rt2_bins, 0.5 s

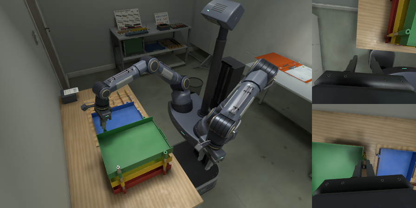R 646 -52 262, 17 3 -99, 17 -98 0, 13. L 302 381 280, 14 0 -99, 0 -100 0, 40. Base. Camera 680 663 977, -34 -68 -65, -90 44 0

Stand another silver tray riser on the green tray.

0 128 127 118 128 128 128 255 128 128 128 128 128 128 163 128 128 128
